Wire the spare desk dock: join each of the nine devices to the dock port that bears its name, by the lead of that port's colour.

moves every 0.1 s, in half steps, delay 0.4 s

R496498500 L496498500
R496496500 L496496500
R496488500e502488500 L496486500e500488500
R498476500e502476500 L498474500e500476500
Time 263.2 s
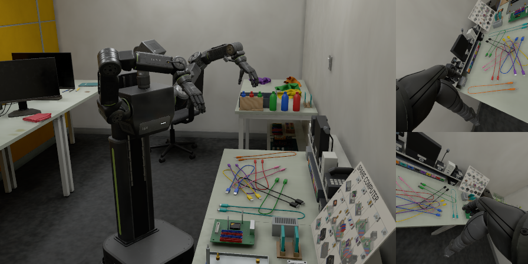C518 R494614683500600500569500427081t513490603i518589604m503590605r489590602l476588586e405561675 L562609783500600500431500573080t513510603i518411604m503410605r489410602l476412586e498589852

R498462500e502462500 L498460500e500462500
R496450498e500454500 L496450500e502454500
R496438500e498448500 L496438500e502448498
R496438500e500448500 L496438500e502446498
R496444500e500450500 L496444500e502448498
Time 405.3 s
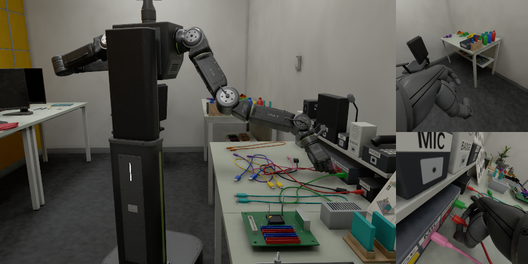C513 R617600498539592502504501400002t516528590i515547591m506539552r491537546l481535543e529539540 L405540702548587487476500403020t514483591i514438591m505464562r492466555l482467550e327504630

R502502498500498506500
R502500498500498504500
hold
hold
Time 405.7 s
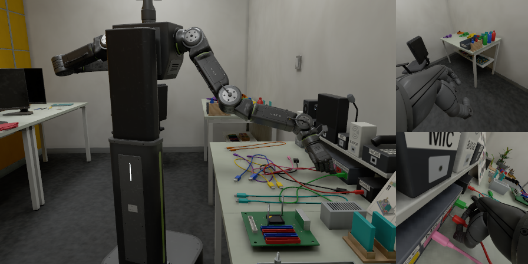C513 R618601498533594503506501400002t516528590i515547591m506539552r491537546l481535543e532538540 L405540702548587487476500403020t514483591i514438591m505464562r492466555l482467550e327504630

R498500500
hold
hold
hold
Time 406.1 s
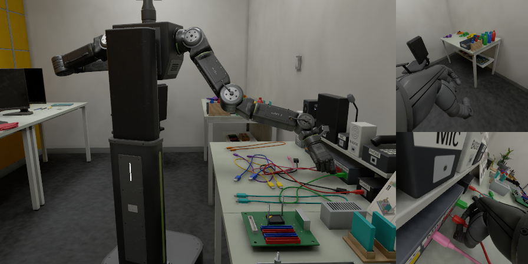C513 R618601498532595503506501400002t516528590i515547591m506539552r491537546l481535543e533537540 L405540702548587487476500403020t514483591i514438591m505464562r492466555l482467550e327504630

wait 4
R500498500
R502498500
hold
R504500500
R504500500
R506498500
R506498498
R506498498
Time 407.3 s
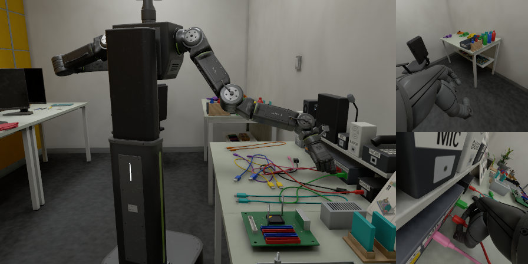C513 R618601498532595503506501400002t516528590i515547591m506539552r491537546l481535543e533537540 L405540702548587487476500403020t514483591i514438591m505464562r492466555l482467550e327504630

R508500501t501514493i503486491m500499500r500499501l501500500
R508500501t502517490i504484488
R508498501500500498500t502520488i504482486
Rt503522486i505480484
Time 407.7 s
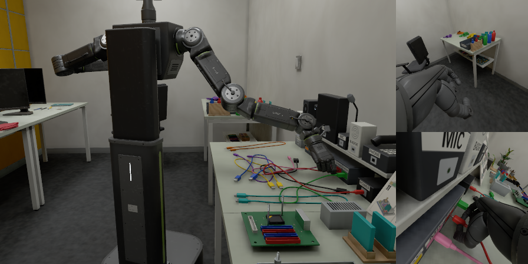C513 R619601498532595503506501400002t515528590i515547591m506539552r491537546l481535543e534537540 L405540702548587487476500403020t514483591i514438591m505464562r492466555l482467550e327504630

Rt503524483i505478481
Rt504526481i506476478
hold
Rt504525482
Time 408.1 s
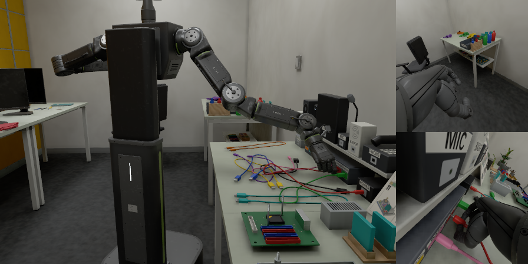C513 R619601498532595503506501400002t515528590i515547591m506538552r491536547l481535543e535536540 L405540702548587487476500403020t514483591i514438591m505464562r492466555l482467550e327504630

hold
hold
hold
R504496500
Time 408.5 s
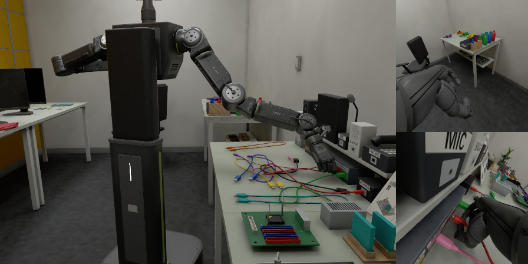C513 R619601498532595503506501400001t515529589i516548592m506538552r491536547l481535543e535536540 L405540702548587487476500403020t514483591i514438591m505464562r492466555l482467550e327504630

R506494500
R510496501
R512496501
R514496501
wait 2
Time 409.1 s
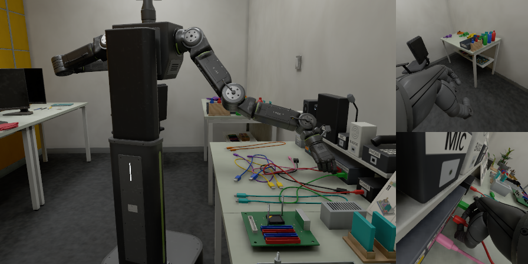C513 R619601498532595503506501400000t514530589i515548592m506538552r491536547l481535543e535536540 L405540702548587487476500403020t514483591i514438591m505464562r492466555l482467550e327504630

hold
R510496503500498500500
hold
R510498503500498496500
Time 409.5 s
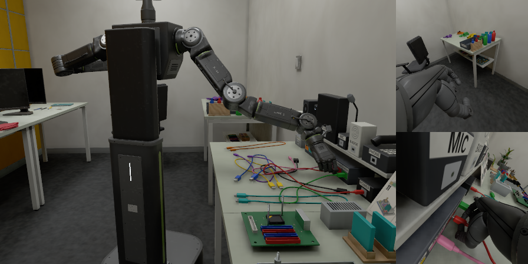C513 R620601498532595503506501400000t513530589i515548592m506538552r491536547l481535543e536536541 L405540702548587487476500403020t514483591i514438591m505464562r492466555l482467550e327504630

R508496503501500490500
R510496505501502484500t506524484i507475477
R512496505501502484500
R514496505501502486500
R518496505
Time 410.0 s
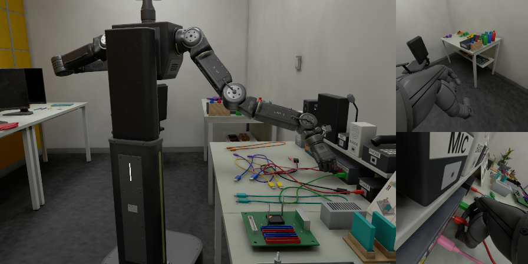C513 R620601498534594503506501400000t513530589i515548592m506538552r491536547l481535543e535536540 L405540702548587488476500403020t514483591i514438591m505464562r492466555l482467550e327504630

R522494506
R521494508
Rt506523482
R520496503
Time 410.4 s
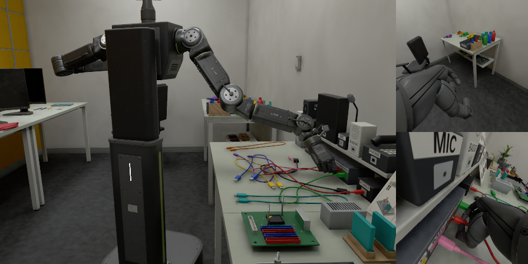C513 R620601498541591503504501400000t513531589i515548592m506538552r491536547l481535543e533538541 L405539702549587488476500403020t514483591i514438591m505464562r492466555l482467550e327504630

R518498501
hold
hold
hold
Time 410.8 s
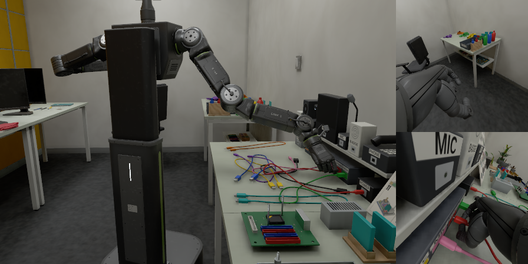C513 R621601498541591503504501400000t511531588i515549592m506538552r491536547l481535543e534537541 L405539702549587488476500403020t514483591i514438591m505464562r492466555l482467550e327504630

R516496503500500496500
R516496505501502492500
R516496505501502490500
R518496505501502492500
